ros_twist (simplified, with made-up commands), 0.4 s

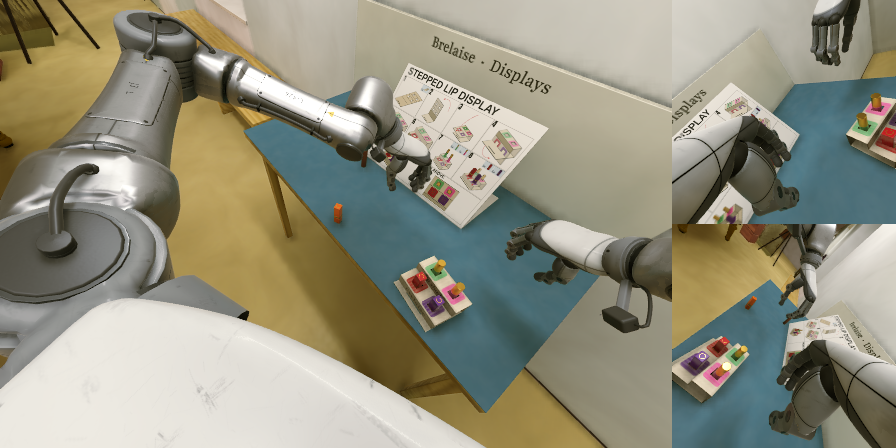R 493 -184 204, 18 -9 -98, 58 82 4, 38, tips 14 24 134, 25 78 136, 7 78 135, -11 78 131. L 591 99 192, 0 0 -100, -58 81 0, 38, tips 14 -24 134, 25 -78 135, 6 -77 135, -12 -78 132. Base. Camera 120 35 647, 51 28 -81, 48 -88 0

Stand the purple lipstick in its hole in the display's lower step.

right_twist: {linear: {x: -0.001, y: 0.002, z: -0.004}, angular: {x: 0.00, y: 0.00, z: 0.00}}
right_gripper: {position: 0.038}
right_thumb: {thumb_x: 0.000, thumb_y: 0.000, thumb_z: 0.000}
right_index: {index_x: 0.000, index_y: 0.000, index_z: 0.000}
right_middle: {middle_x: 0.000, middle_y: 0.000, middle_z: 0.000}
right_ring: {ring_x: 0.000, ring_y: 0.000, ring_z: 0.000}
left_twist: {linear: {x: 0.000, y: 0.000, z: 0.000}, angular: {x: 0.00, y: 0.00, z: 0.00}}
left_gripper: {position: 0.038}
left_thumb: {thumb_x: 0.000, thumb_y: 0.000, thumb_z: 0.000}
left_index: {index_x: 0.000, index_y: 0.000, index_z: 0.000}
left_middle: {middle_x: 0.000, middle_y: 0.000, middle_z: 0.000}
left_ring: {ring_x: 0.000, ring_y: 0.000, ring_z: 0.000}
cmd_vel: {linear: {x: 0.000, y: 0.000}, angular: {z: 0.000}}
